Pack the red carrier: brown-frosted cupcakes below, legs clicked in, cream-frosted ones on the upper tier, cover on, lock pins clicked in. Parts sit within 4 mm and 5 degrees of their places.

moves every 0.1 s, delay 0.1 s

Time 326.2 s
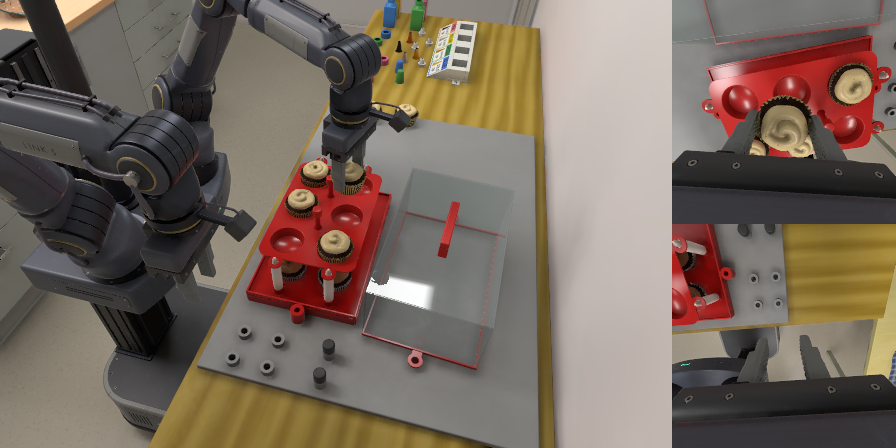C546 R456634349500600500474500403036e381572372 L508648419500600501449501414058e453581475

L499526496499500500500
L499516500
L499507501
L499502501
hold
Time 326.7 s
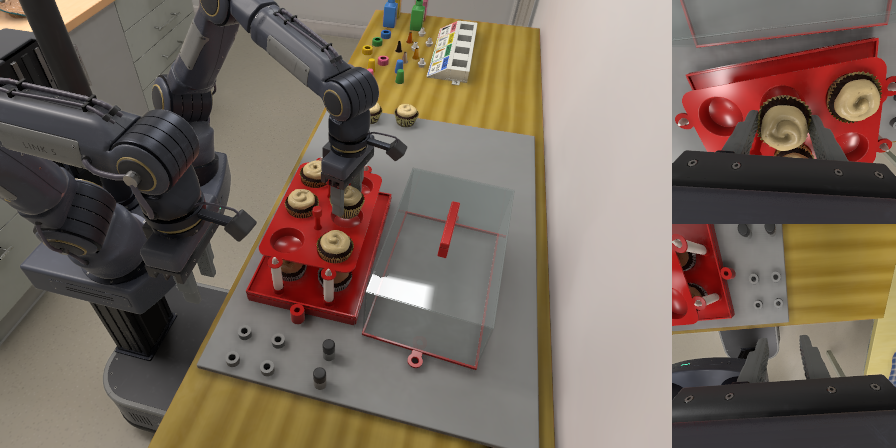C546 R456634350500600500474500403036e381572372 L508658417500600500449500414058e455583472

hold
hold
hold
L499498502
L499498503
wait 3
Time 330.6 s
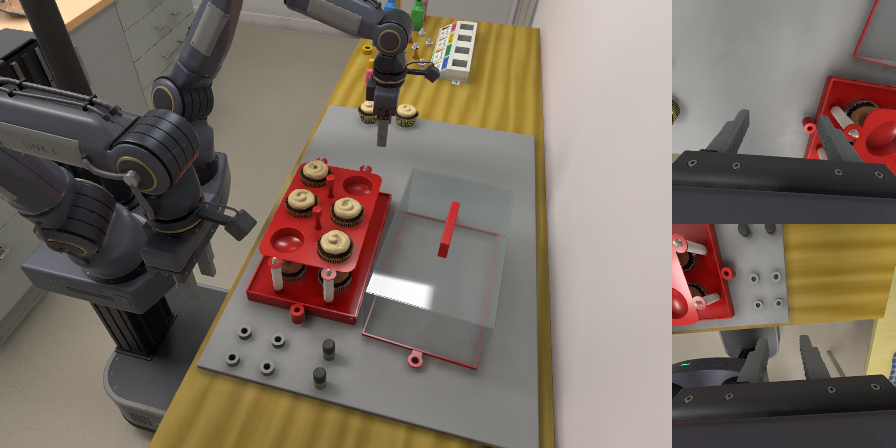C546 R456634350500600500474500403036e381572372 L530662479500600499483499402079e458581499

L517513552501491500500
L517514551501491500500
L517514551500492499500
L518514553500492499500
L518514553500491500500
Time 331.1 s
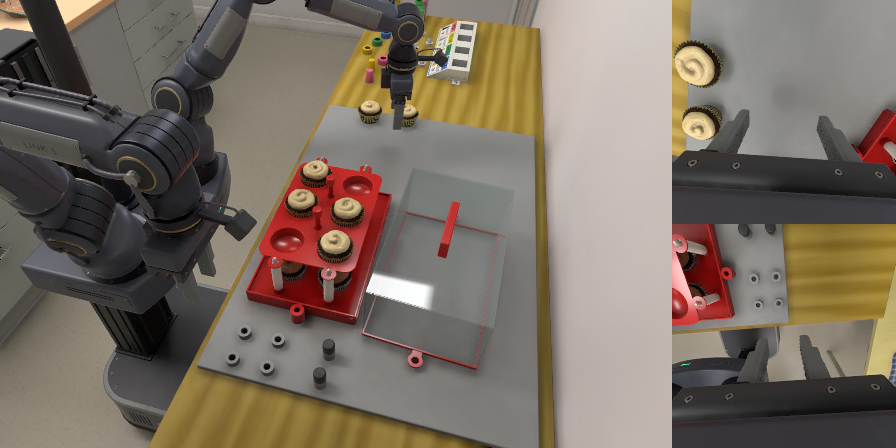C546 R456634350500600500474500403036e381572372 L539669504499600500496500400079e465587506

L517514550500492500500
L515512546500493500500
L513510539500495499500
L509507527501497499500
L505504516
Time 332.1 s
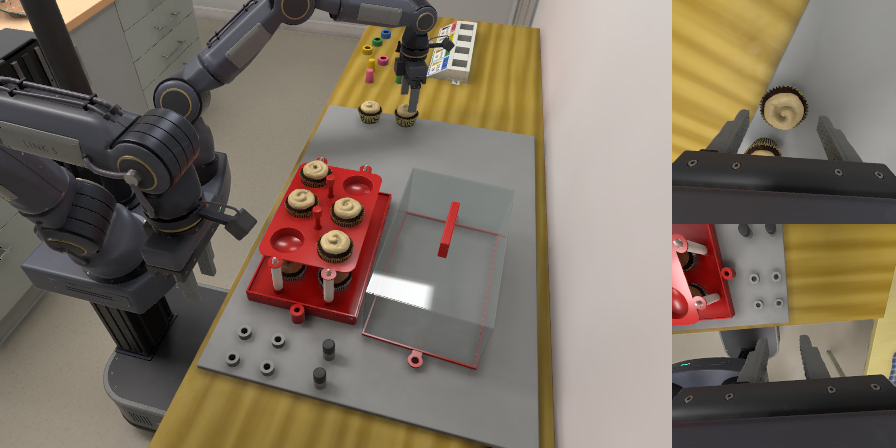C546 R456634350500600500474500403036e381572372 L551678536500600499513499401079e477601516

hold
L499499499
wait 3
L498505500
L498512500
L498520500
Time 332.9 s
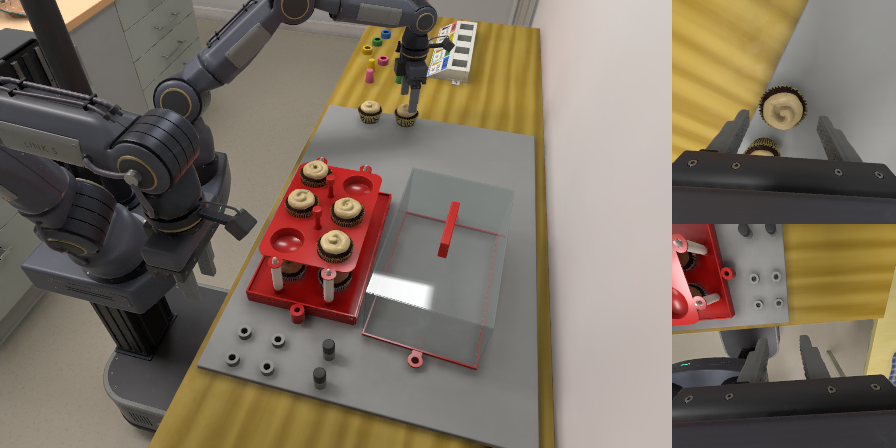C546 R456634350500600500474500403036e381572372 L551678535500600500513500401079e477601516

L499523500
L499519500
L499512500
L499505500
L499501500
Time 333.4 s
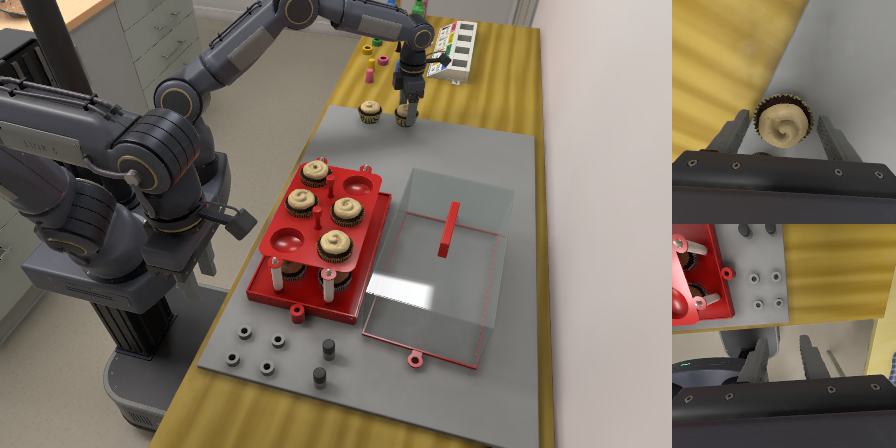C546 R456634350500600500474500403036e381572372 L550688536500600499513500401079e479604516

hold
L499499500501500500479
hold
L499499500
hold
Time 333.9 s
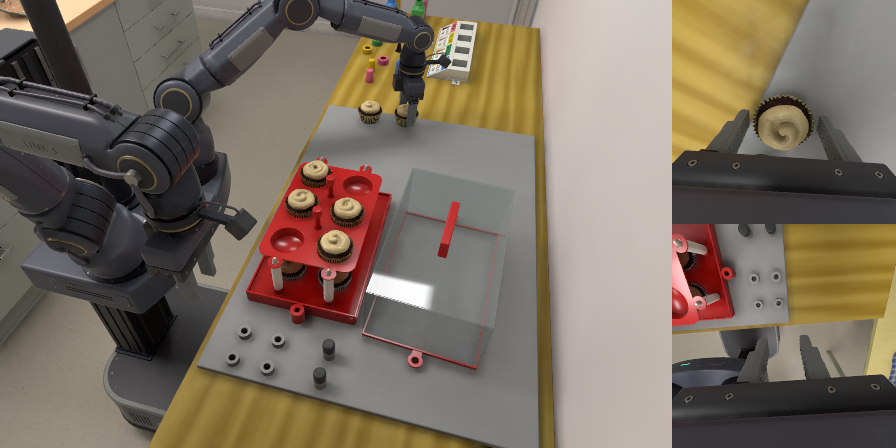C546 R456634350500600500474500403036e381572372 L550689536500600500513500401077e479604516

hold
hold
L499498500
L499493499
L498488497
L493485489
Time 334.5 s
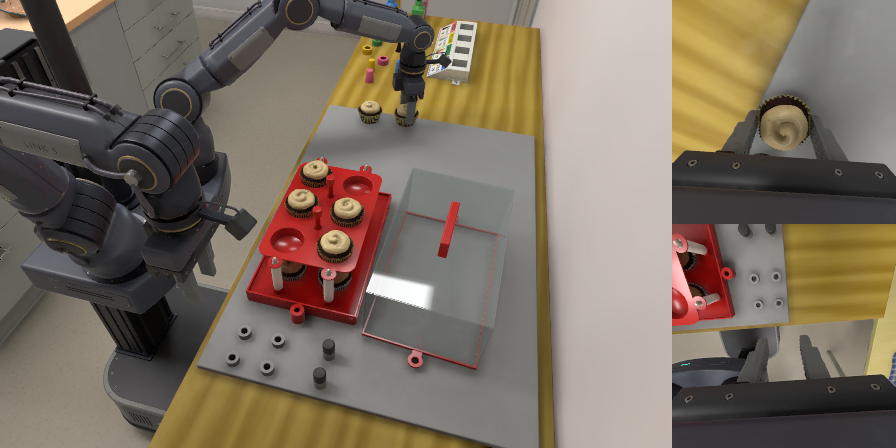C546 R456634350500600500474500403036e381572372 L550688535499600500513500401059e479603516

L487484478
L481481466500499500500
L478479459500498500500
L476478456500497500500e476473481
L475478454500497500500e475475481
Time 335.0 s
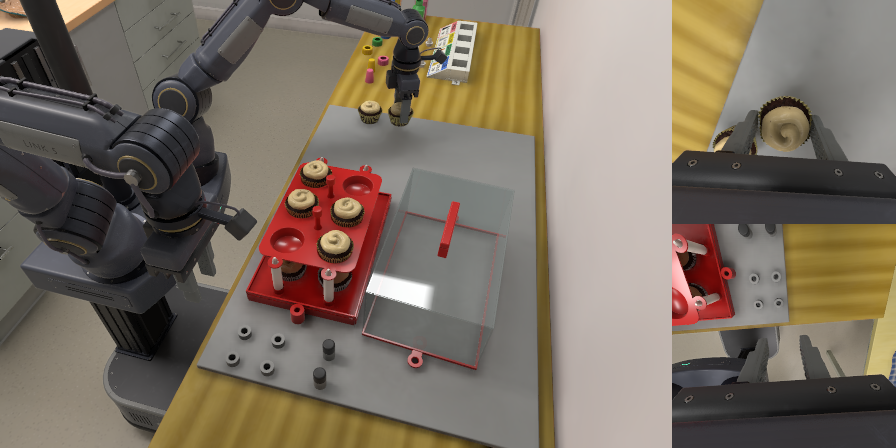C546 R456634350500600500474500403036e381572372 L544679523500600500514500401059e471593511

L475478455499497500500e476478485
L475478455499498500500
L475479455500498500500
L475479454500497501500
L475479455500497501500
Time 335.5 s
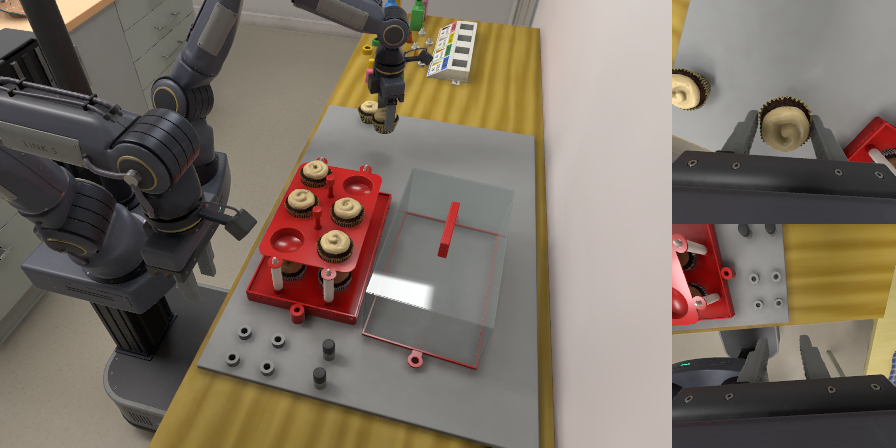C546 R456634350500600500474500403036e381572372 L531668499501600500519500402059e458581503

L476479456500497500500
L475479455
L475479454499498500500
L475478454499497501500
L476479456500497501500
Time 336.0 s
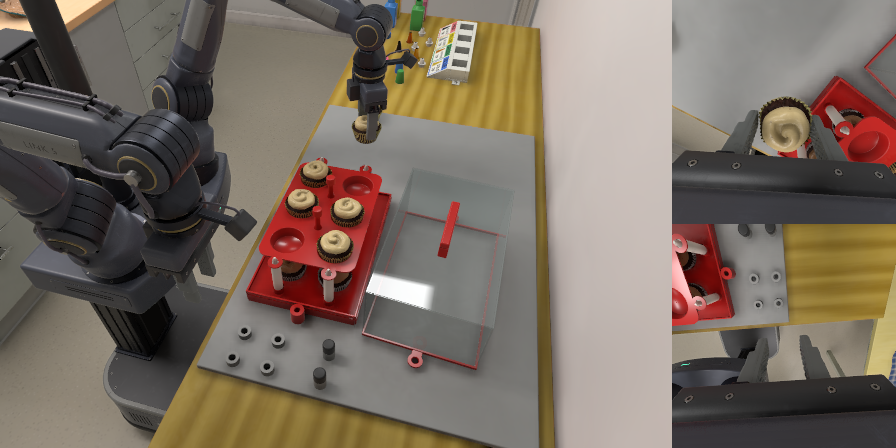C546 R456634350500600500474500403036e381572372 L518657474501600500524500403059e447575499

L476479455500497500500
L476479455
L475479456500498500500
L475480456500497500500
L476479456499497500500
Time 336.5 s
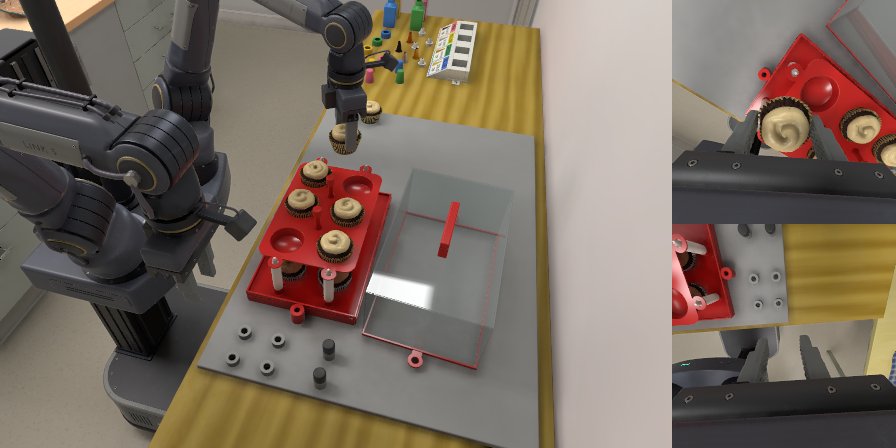C546 R456634350500600500474500403036e381572372 L506647450500600501528501404059e441573493

L475479455499498501500
L476481456500498501500
L476483455500497500500
L475488454500497500500
L474494456499497500500
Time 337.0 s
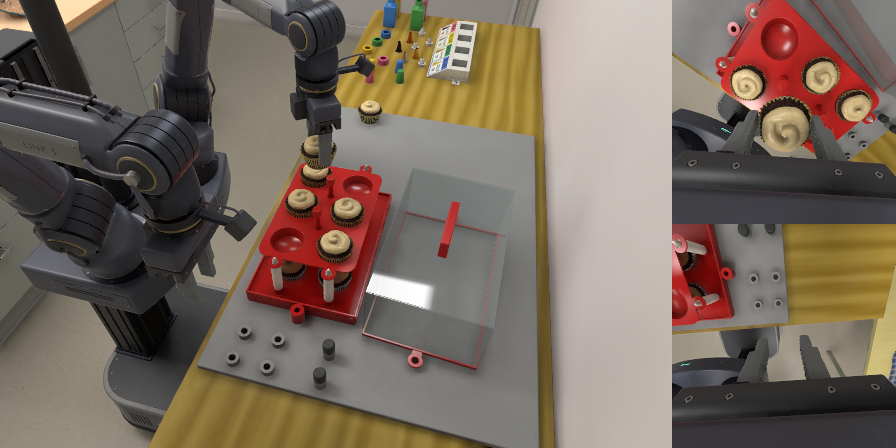C546 R456634350500600500474500403036e381572372 L493636426500600500533501406059e439573482

L476504458499498500500
L479514463500498500500
L484527470500498500500
L488536478
L491539487499499500500e498506485
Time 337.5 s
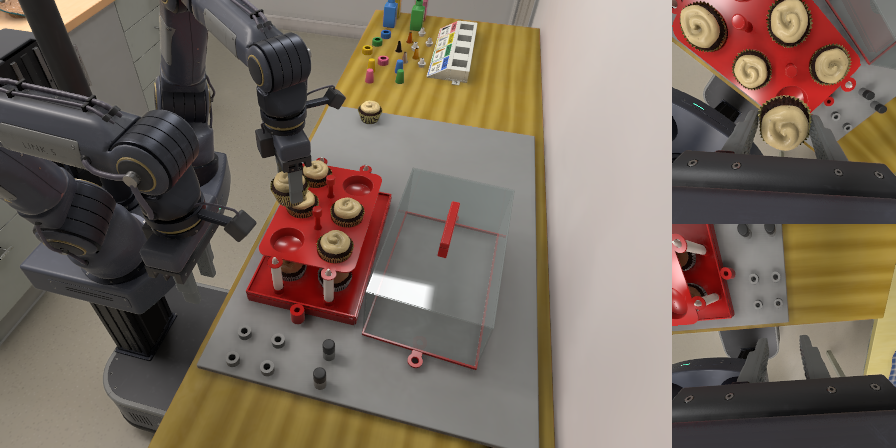C546 R456634349500600500474500403036e381572372 L482641405500600501537501407059e437576468

L495536494
L498527499
L499517501
L499506501
hold
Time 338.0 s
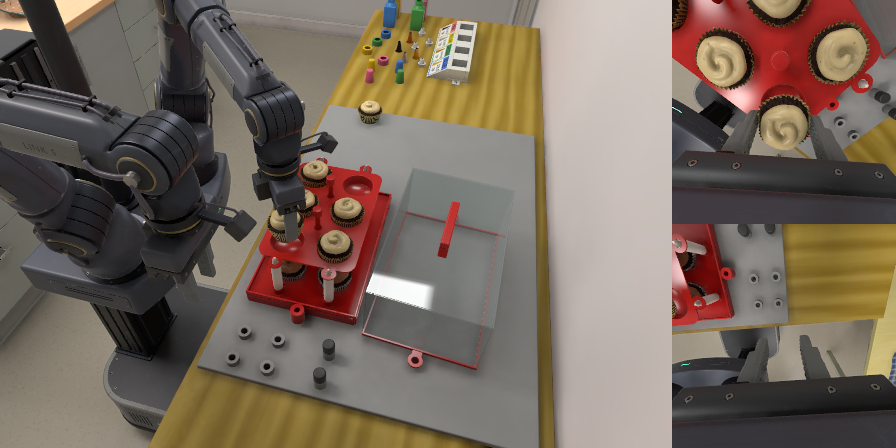C546 R456634349500600500474500403036e381572372 L480657400500600500538500408059e437579463

hold
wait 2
L500499502
L500499503
hold
hold
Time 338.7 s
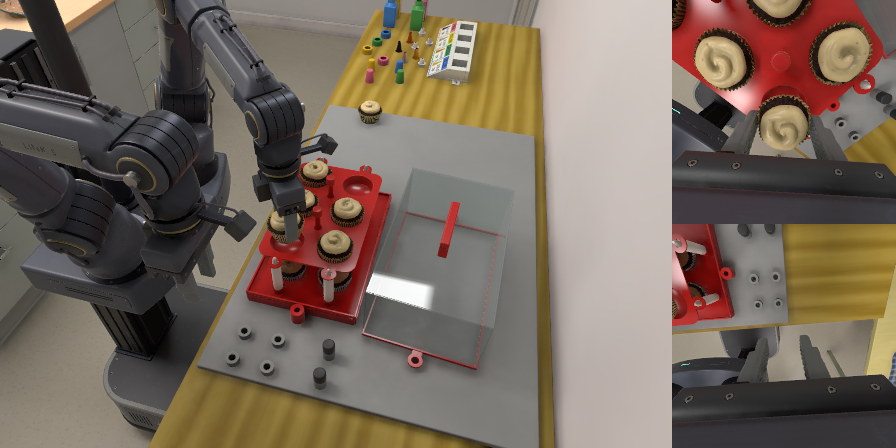C546 R456634349500600500474500403036e381572372 L480658401500600500538500408059e437579463

hold
L499505501
L499511500500500499500
L499516501
L499517501
L499514501
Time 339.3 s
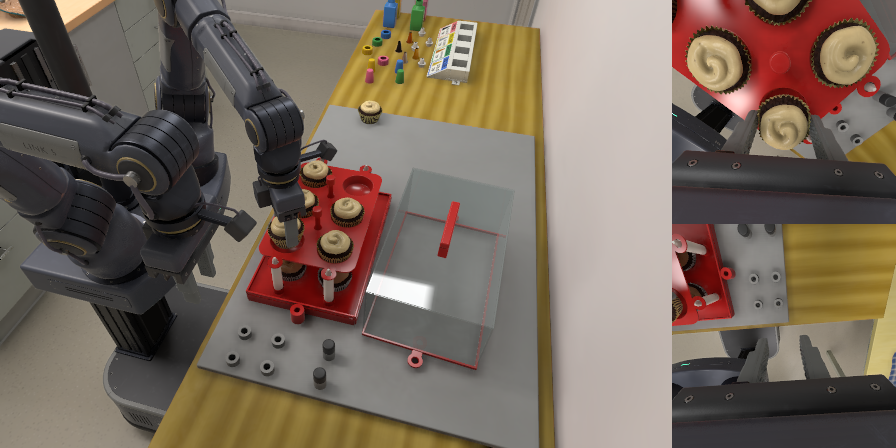C546 R456634349500600500474500403036e381572372 L480662401501600500538500408059e437579462

L499509501500500500516
hold
hold
hold
hold
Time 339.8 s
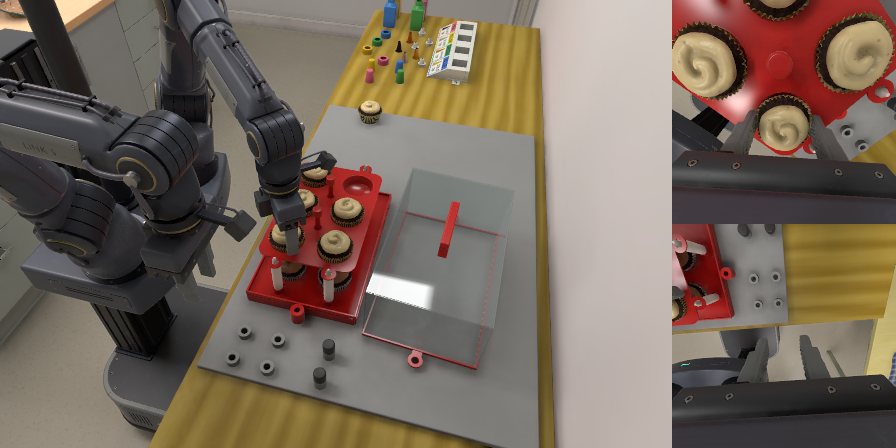C546 R456634349500600500474500403036e381572372 L479667401500600500538500408067e438580461

hold
hold
hold
L499492501
L499483502
L500469504
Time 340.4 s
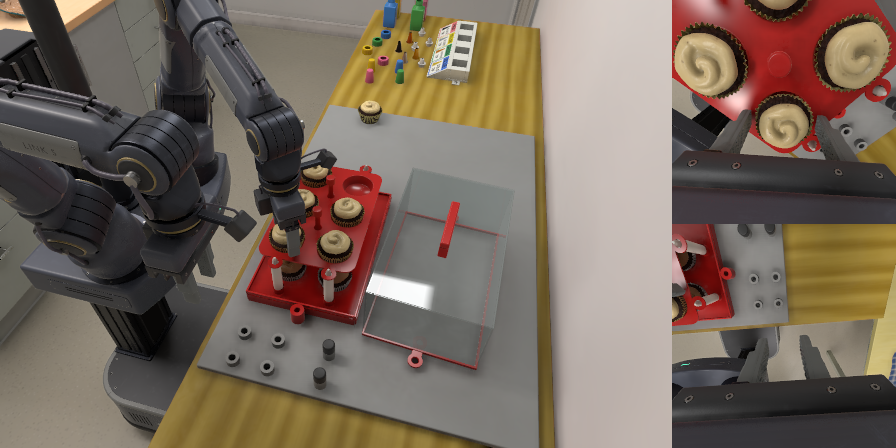C546 R456634349500600500474500403036e381572372 L480665401501600500538500408075e438580462

L501458508500500500504
L504456516
L507460525
L511470537
L514481546
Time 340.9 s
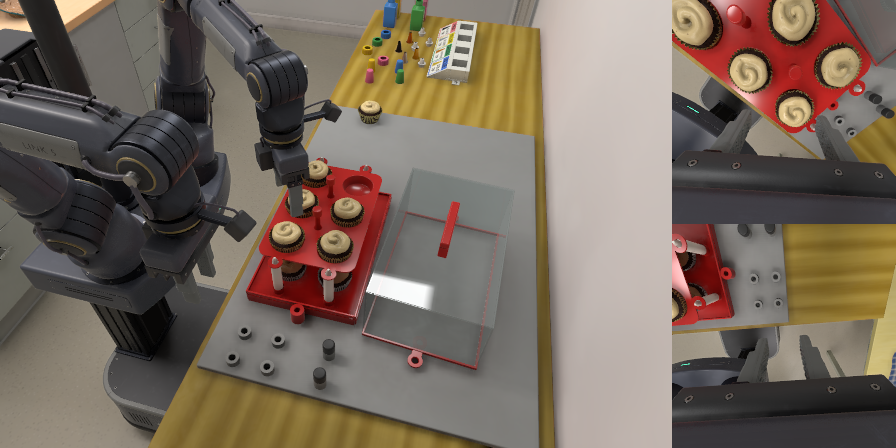C546 R456634349500600500474500403036e381572372 L482645408501600500538500408077e436576470

L517493553
L517502554
L517509555
L516513553
L517516554
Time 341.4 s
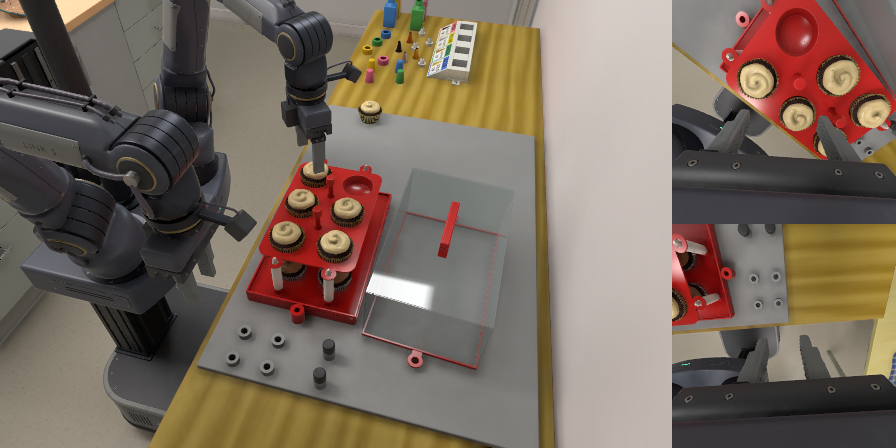C546 R456634350500600501474500403036e381572372 L491644436500600500538500408079e435571488

L517516552
L517515553
L516515552
L516516554500500500500
L516516552
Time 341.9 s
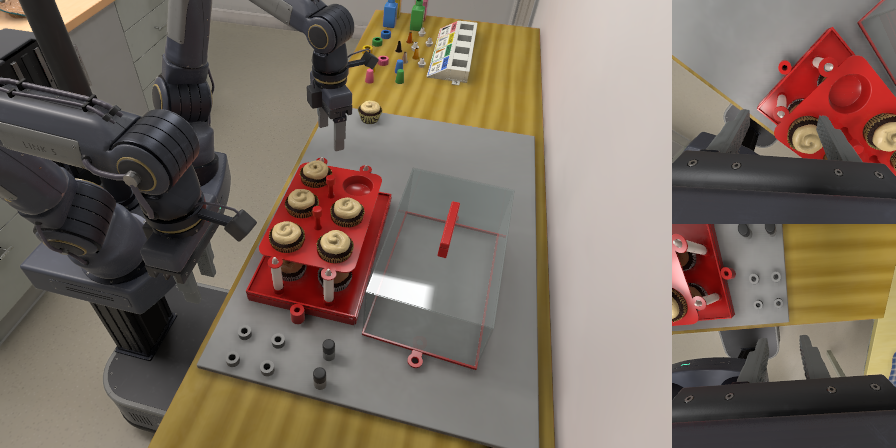C546 R456634350500600500474500403036e381572372 L500653463500600500538500408079e436571501

L517516553
L517516552
L516516552
L516516553
L517516553
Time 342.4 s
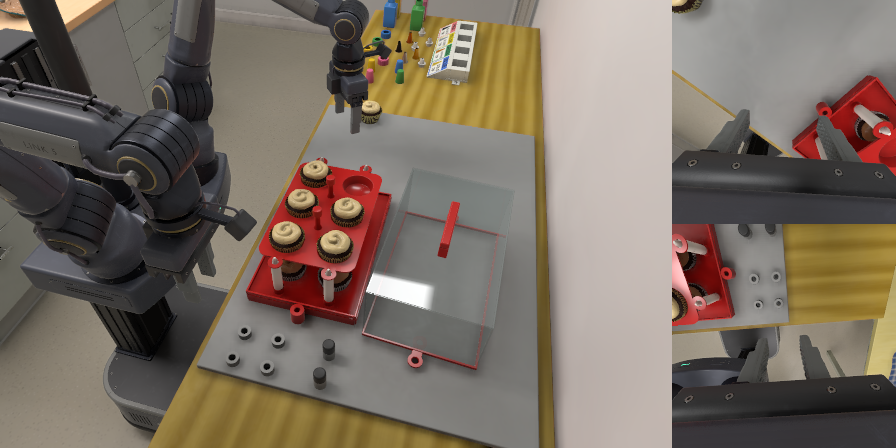C546 R456634350500600500474500403036e381572372 L509662490500600500538500408079e439572508

L517516553
L517516552
L516516552e522510502
L516516552
L516515550
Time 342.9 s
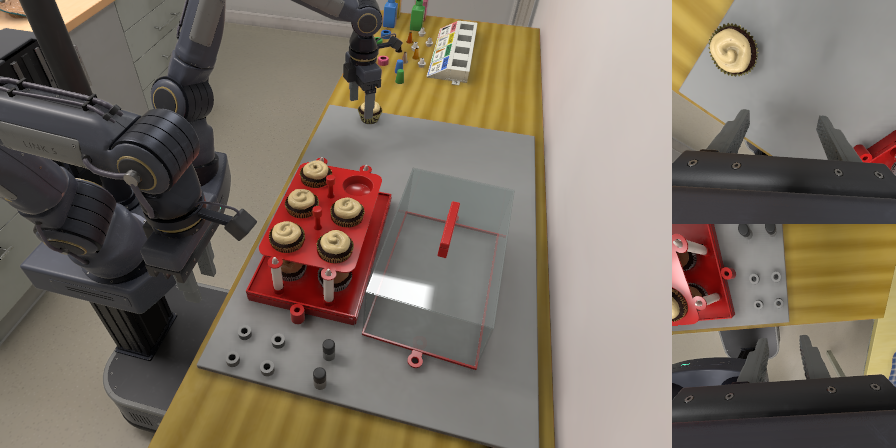C546 R456634350500600500474500403036e381572372 L519671518500600500538500408079e448576510

L514514546
L512512540
L508508527
L505505517
L502501507
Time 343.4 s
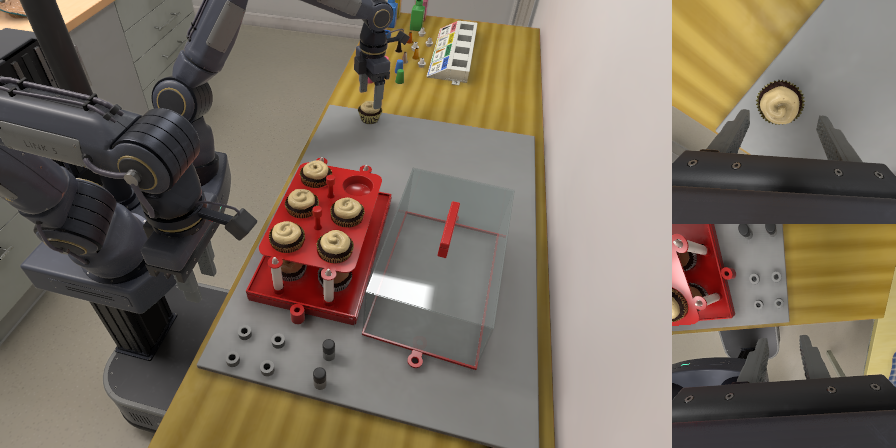C546 R456634350500600500474500403036e381572372 L525677538500600500538500408079e459583515

hold
hold
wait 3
L499500499
hold
hold
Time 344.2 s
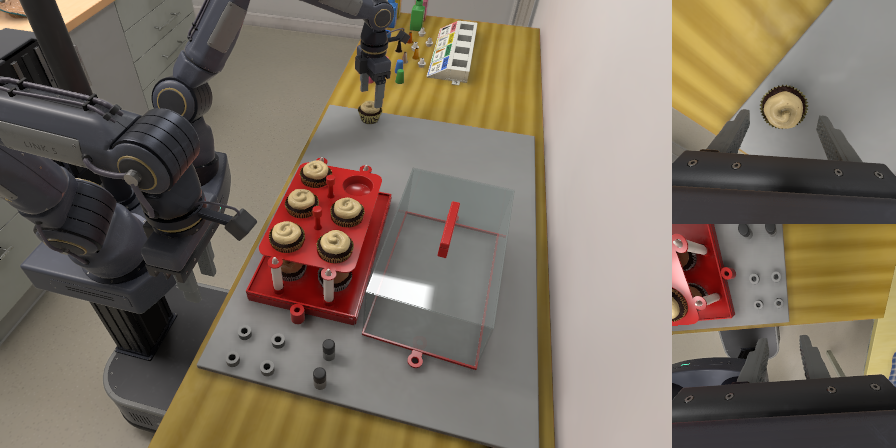C546 R456634350500600500474500403036e381572372 L526677539500600500538500408079e460584515

hold
L498506500
L498513500500501500500
L498521500
L499523500500500500500
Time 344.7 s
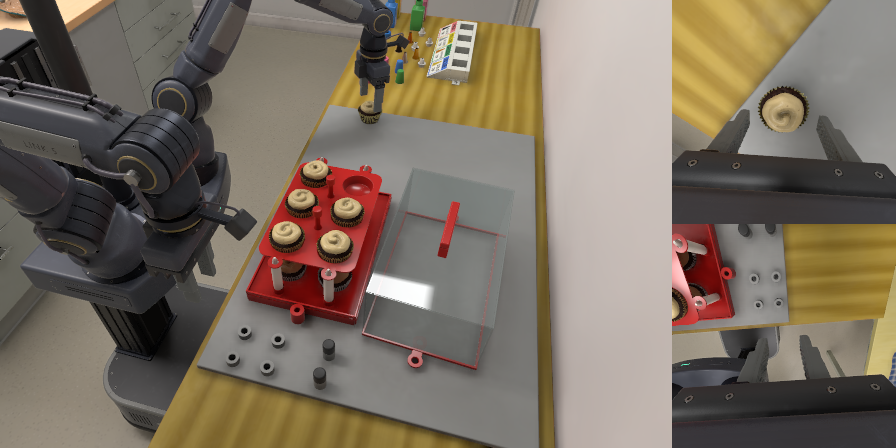C546 R456634350500600500474500403036e381572372 L526681539500600500537500407079e461585515

L499520500
L499512500
L499505500
hold
hold
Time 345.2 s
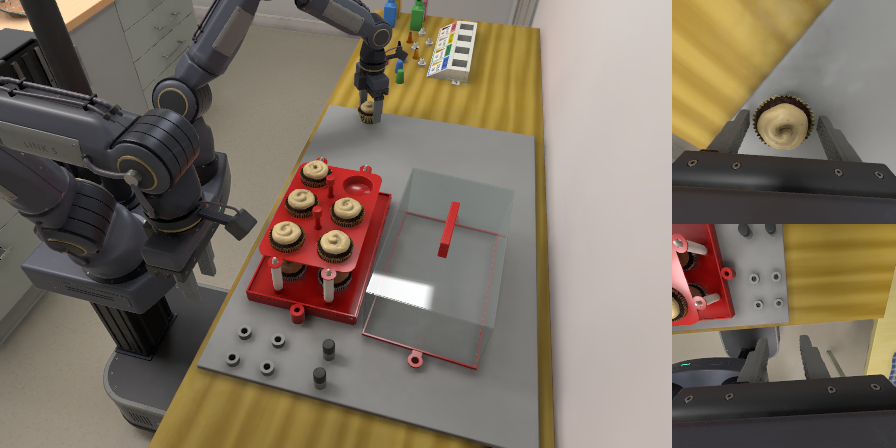C546 R456634350500600500474500403036e381572372 L525689539500600500538500407079e464588515

L499499500500500500480
hold
hold
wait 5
L499498500
L499493500
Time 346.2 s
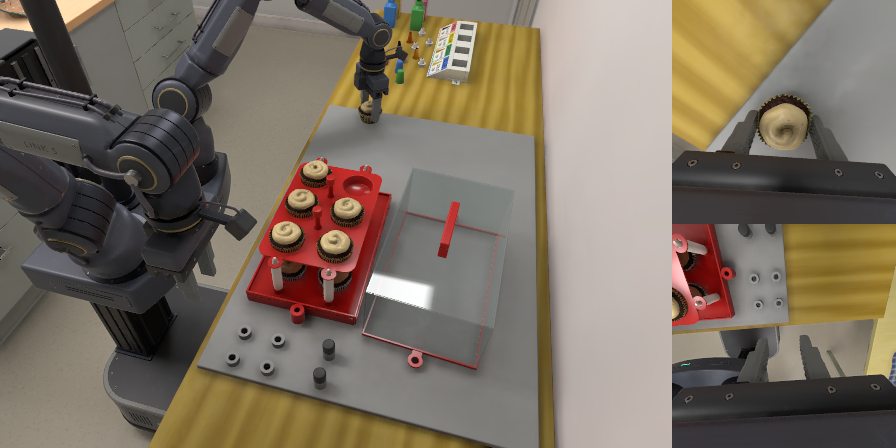C546 R456634350500600500474500403036e381572372 L525689539500600500538500407059e464588515

L499488497
L498485487
L496483475
L494481461
L493480452
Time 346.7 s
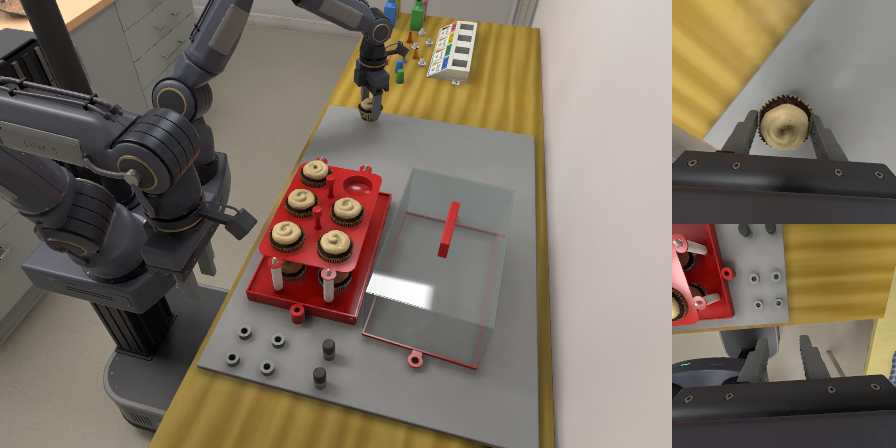C546 R456634350500600500474500403036e381572372 L525684534500600500538500407059e461584513

L493479449
L493479448
L493480448
L493480448
L493479447
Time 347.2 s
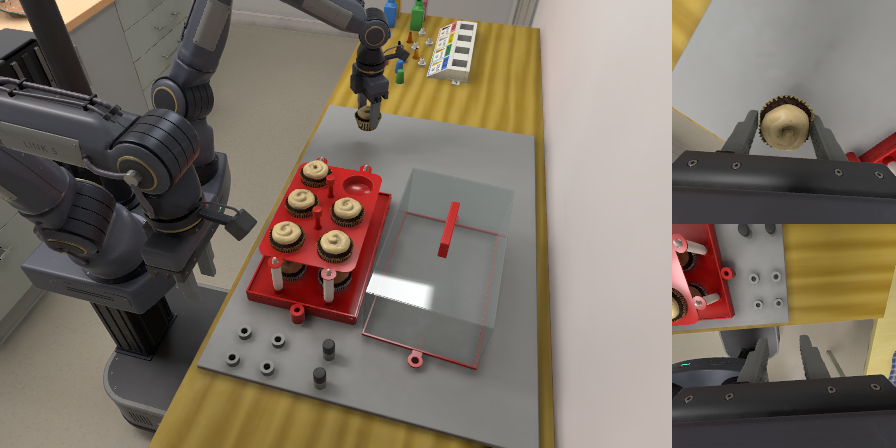C546 R456634350500600500474500403036e381572372 L522673508500600500538500407059e452578506

L493479447
L493480450
L493480450e494497480
L493480448
L493479447
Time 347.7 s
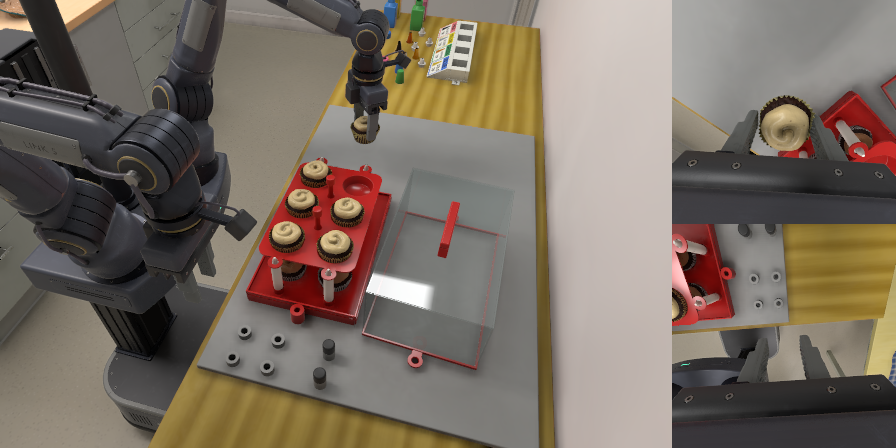C546 R456634350500600500474500403036e381572372 L519663480500600500538500407059e448575498

L493480449
L493480449
L493484450
L493488450
L494501458
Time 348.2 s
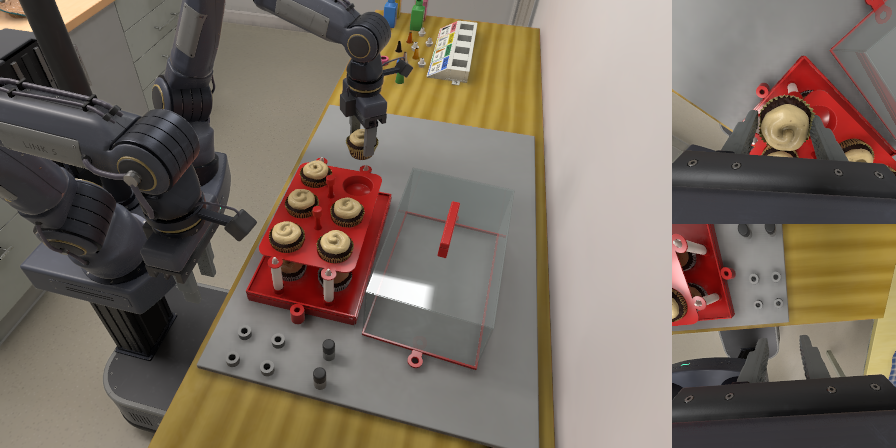C546 R456634350500600500474500403036e381572372 L515653453500600500538500407059e447576486

L495513471
L497516485
L498514495
L499507500
hold
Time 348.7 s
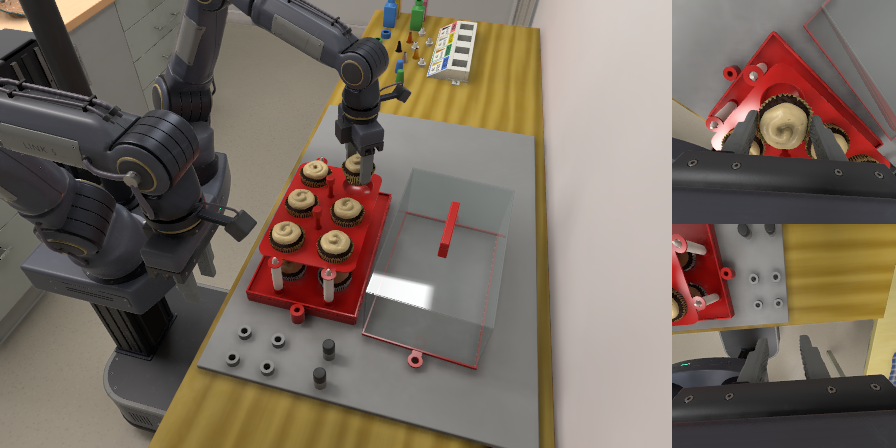C546 R456634349500600500474500403036e381572372 L513657439500600500538500407059e449578478

hold
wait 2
L500500502
L500500503
hold
hold
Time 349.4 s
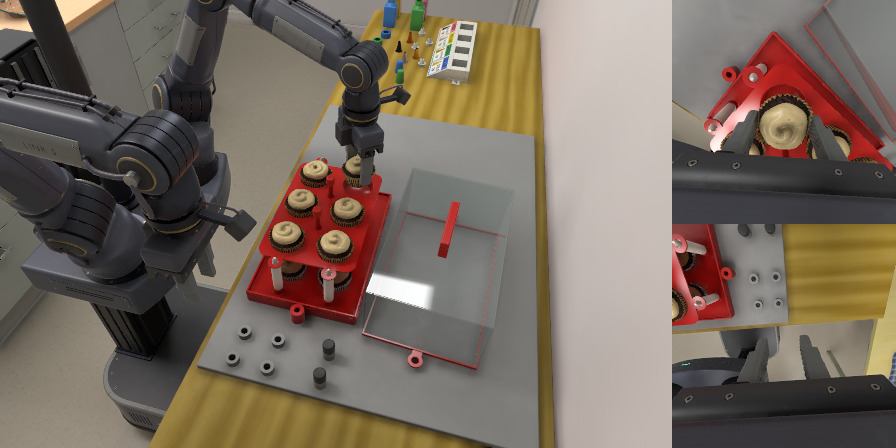C546 R456634350500600500474500403036e381572372 L514658439500600500538500407059e449578478

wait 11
L499504501
L500510502
L500516502
L499517501
L498513501
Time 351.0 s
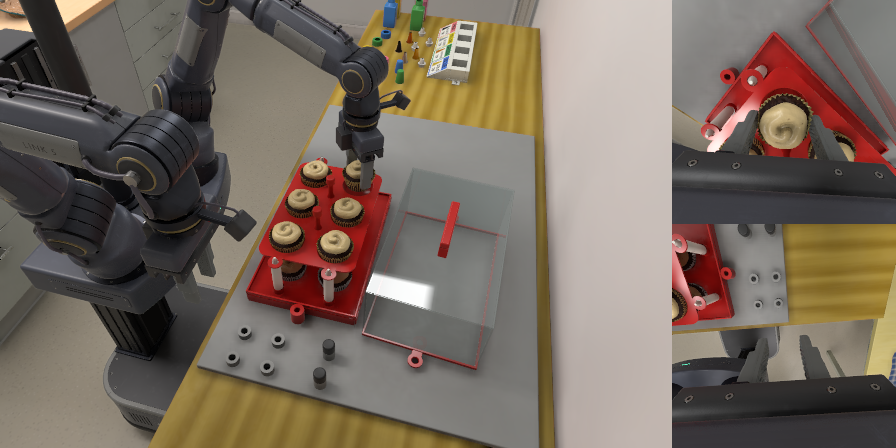C546 R456634350500600500474500403036e381572372 L514662439500600500538500407059e450579478

L499507501500500499516
L499503501
hold
hold
hold
hold
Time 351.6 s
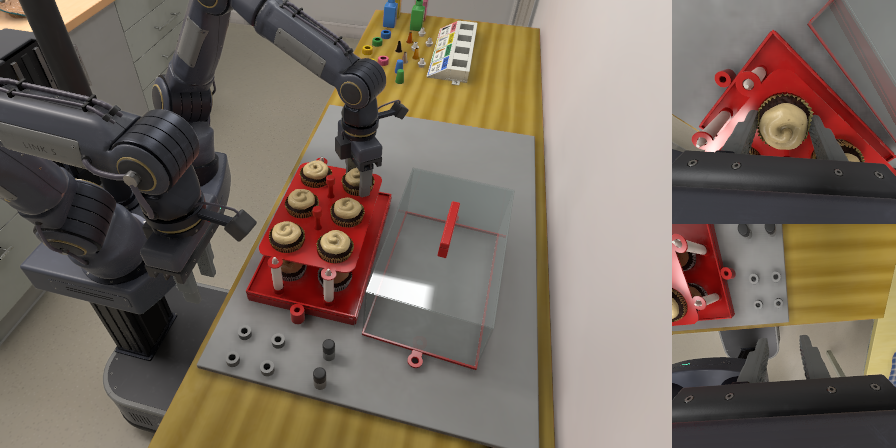C546 R456634350500600500474500403036e381572372 L514667439500600500538500407059e450579477

hold
hold
hold
hold
L500492501
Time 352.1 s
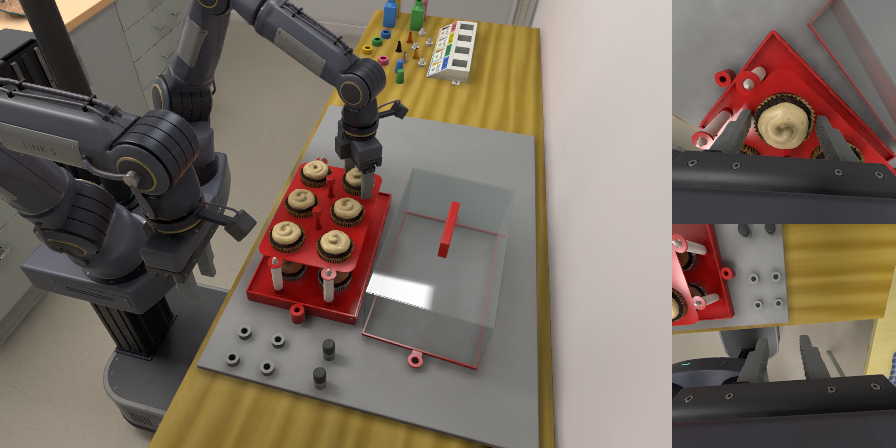C546 R456634350500600500474500403036e381572372 L514666439500600500538500407075e450579477

L499483502
L498469505
L497458511500502500500
L494457525500506500500
L492462538500510500500
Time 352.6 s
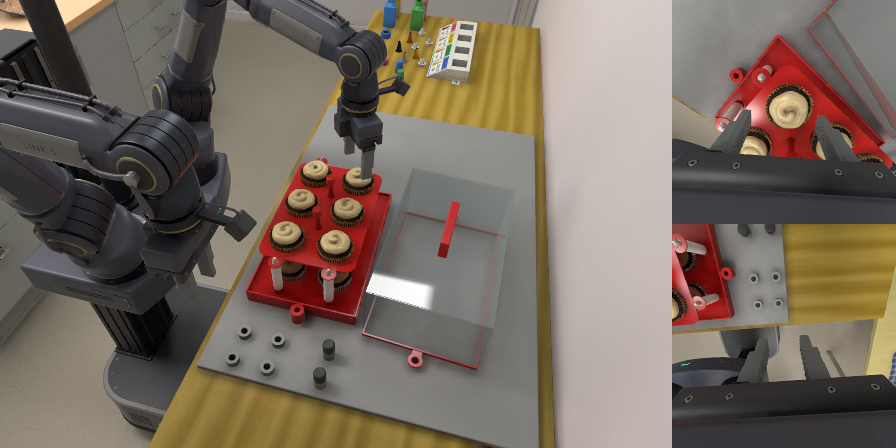C546 R456634349500600500474500403036e381572372 L513652442501600500536500407075e448577481

L489474549500513501500
L488483554500515501500
L487488556500516500500
L487489556500516500500
L487490555501516500500
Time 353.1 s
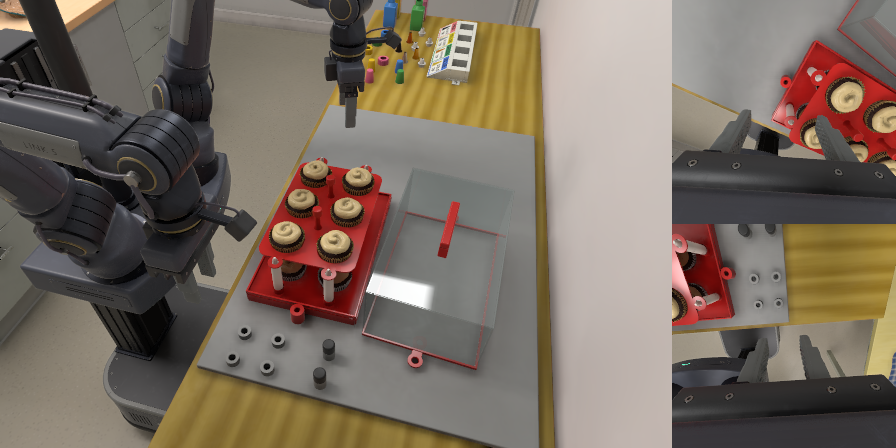C546 R456634350500600501474500403036e381572372 L507641469500600499511499401075e438571501

L487490556501516500500
L487490556500516500500
L487490556500515501500
L488491549501512500500
L490492542501509500500
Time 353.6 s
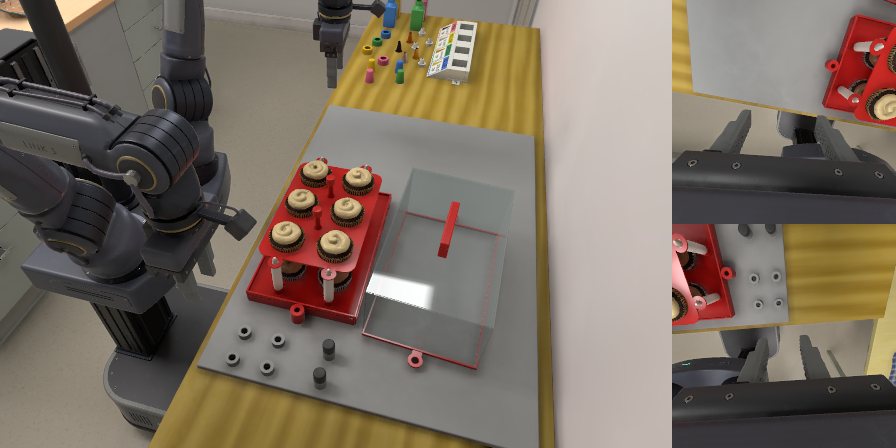C546 R456634350500600500474500403036e381572372 L501636498500600499483499402075e427571518

L492494531500506500500
L495496518500504500500
L497497508
hold
hold
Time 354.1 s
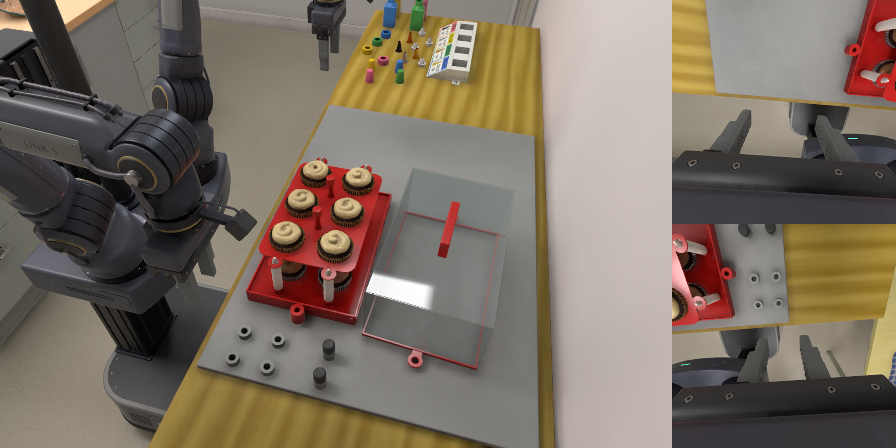C546 R456634350500600500474500403036e381572372 L498634509500600500474500403075e421572524

L499500500
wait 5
B500500503
B500500513
L499500500 B500499528
B500498543
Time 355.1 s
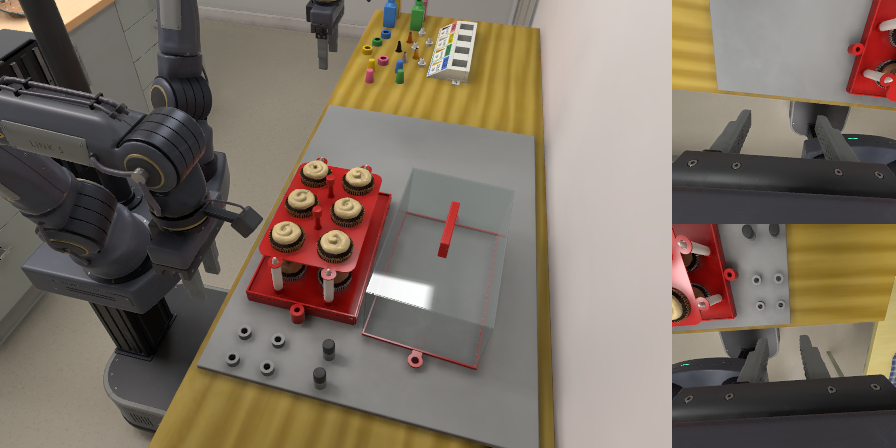C546 R459634351500600500477500403036e382572372 L497634512500600500477500403075e420572525

L499499500 B501498556
B501498564
B501498572
B501497575
B501497573
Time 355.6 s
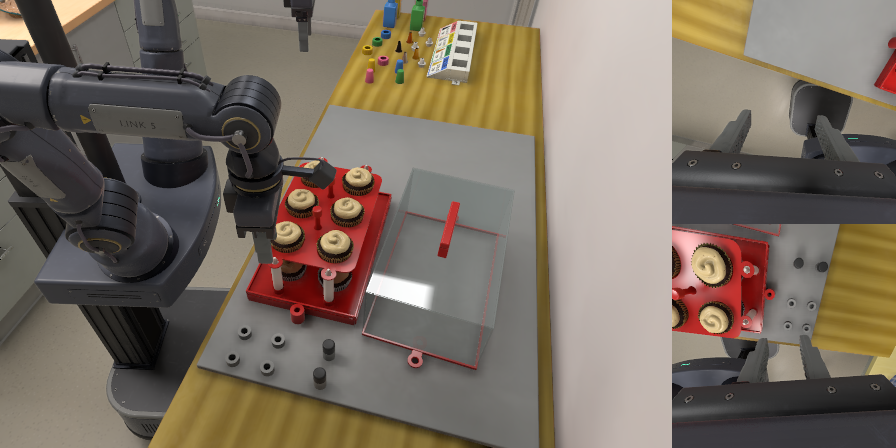C546 R480634369500600500499500400036e399572372 L481634534500600500499500400075e405572529

B500498569
B500498564
B501498552
B501498541
B500499526
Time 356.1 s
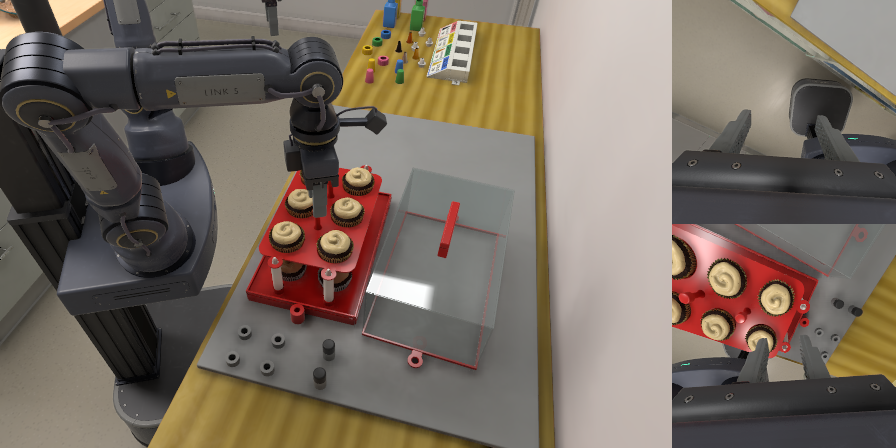C546 R496634392500600500522500402036e418572377 L460634553500600500522500402075e386572531

B500500511
hold
hold
hold
hold
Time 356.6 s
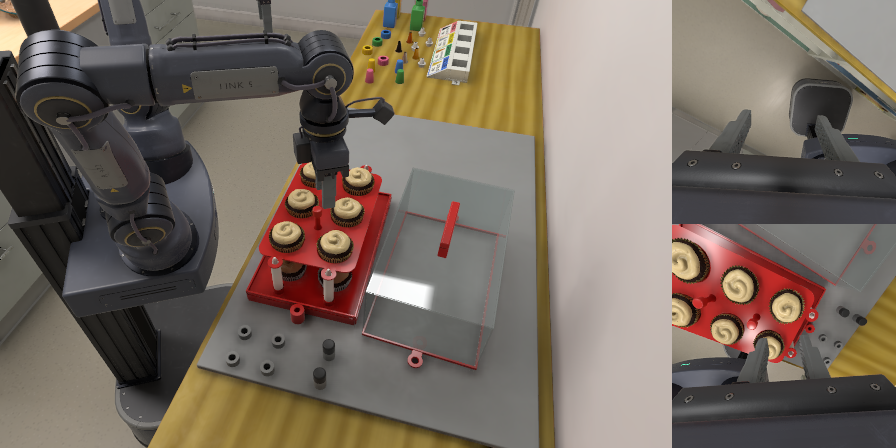C546 R498634395500600500525500403036e422572378 L457634555500600500525500403075e383572530

hold
R505501500500498499500
R513502500500495498500
R525505500501490497500
R535507500502486497500
R537507500502483496500
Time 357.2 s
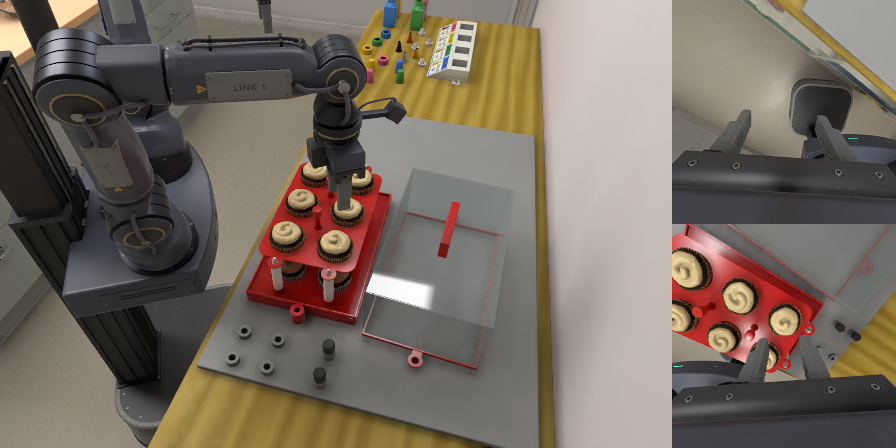C546 R506636395502600501535500406036e426572380 L457634555500600500525500403075e383572530

R534506500502482495510
R531506500502481495500
R530506501503481495500
R529505501503481495500
R529505501503481495500
